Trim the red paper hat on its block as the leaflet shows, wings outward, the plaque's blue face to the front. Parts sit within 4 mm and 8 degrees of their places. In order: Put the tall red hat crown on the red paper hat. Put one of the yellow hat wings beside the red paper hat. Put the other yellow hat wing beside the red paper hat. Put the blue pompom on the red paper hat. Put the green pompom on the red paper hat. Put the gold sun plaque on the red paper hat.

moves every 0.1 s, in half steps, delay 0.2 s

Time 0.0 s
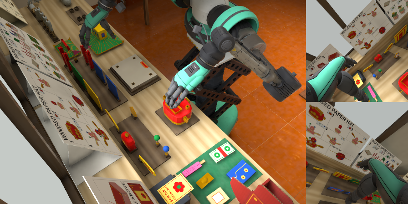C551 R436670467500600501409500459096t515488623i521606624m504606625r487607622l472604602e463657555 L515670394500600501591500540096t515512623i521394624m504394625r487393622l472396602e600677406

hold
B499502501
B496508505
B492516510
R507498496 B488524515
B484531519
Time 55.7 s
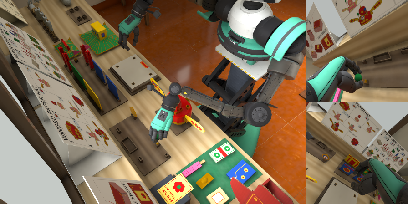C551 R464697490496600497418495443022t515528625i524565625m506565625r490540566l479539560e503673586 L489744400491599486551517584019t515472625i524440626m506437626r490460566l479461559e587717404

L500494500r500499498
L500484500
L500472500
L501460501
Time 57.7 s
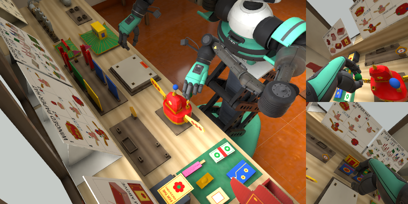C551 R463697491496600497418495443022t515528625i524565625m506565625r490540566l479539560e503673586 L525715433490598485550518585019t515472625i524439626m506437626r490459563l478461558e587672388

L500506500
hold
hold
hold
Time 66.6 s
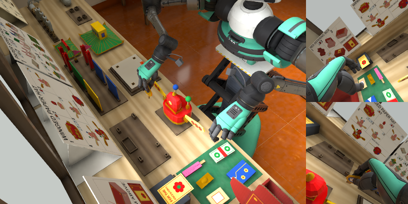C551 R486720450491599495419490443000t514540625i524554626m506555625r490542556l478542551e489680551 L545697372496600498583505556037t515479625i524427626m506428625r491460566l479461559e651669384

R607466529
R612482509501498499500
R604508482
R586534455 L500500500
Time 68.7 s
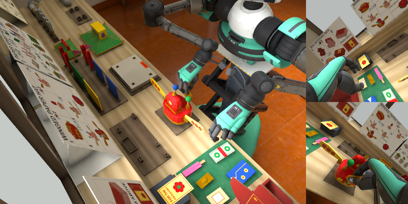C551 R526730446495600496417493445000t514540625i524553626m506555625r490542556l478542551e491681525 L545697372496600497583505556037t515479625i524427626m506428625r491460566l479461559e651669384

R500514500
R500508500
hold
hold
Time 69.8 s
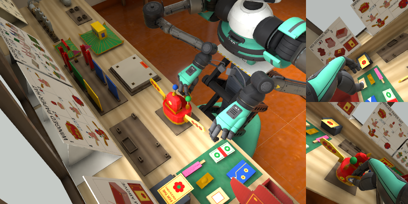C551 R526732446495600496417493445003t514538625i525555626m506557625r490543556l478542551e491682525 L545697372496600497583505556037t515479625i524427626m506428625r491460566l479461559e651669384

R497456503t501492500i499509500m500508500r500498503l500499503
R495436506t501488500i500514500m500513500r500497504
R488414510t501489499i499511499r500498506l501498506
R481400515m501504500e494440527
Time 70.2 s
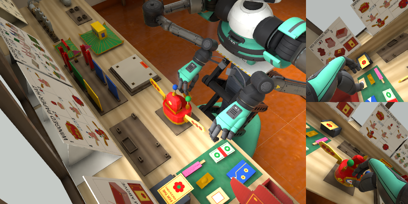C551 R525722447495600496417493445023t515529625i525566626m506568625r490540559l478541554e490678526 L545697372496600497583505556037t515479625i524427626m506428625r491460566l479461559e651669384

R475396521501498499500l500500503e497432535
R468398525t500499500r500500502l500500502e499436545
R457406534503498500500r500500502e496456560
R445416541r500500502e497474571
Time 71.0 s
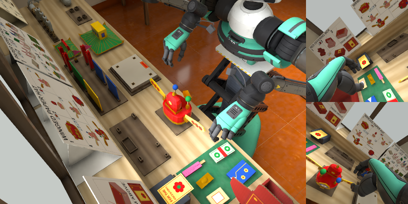C551 R508691460495600497418495443030t515524624i524569625m507569625r490540566l479539559e490663548 L545697372496600497583505556037t515479625i524427626m506428625r491460566l479461559e651669384

R485534510500500500500
R496526502
R500512500
hold
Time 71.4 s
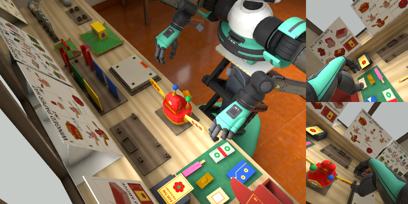C551 R503696463496600497418495443030t515524624i524569625m507569625r490540566l479539559e490667555 L545697372496600497583505556037t515479625i524427626m506428625r491460566l479461559e651669384

hold
R500500500
hold
hold
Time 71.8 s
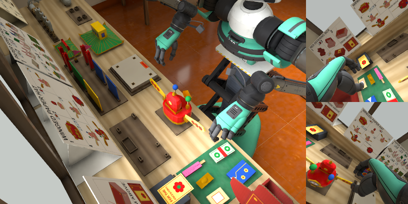C551 R503697463495600497418495443030t515524624i524569625m507569625r490540566l479539559e490667555 L545697372496600497583505556037t515479625i524427626m506428625r491460566l479461559e651669384

hold
hold
hold
hold
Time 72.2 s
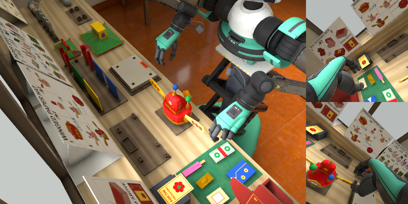C551 R503697463496600497418495443030t515524624i524569625m507569625r490540566l479539559e490667555 L545697372496600497583505556037t515479625i524427626m506428625r491460566l479461559e651669384

done
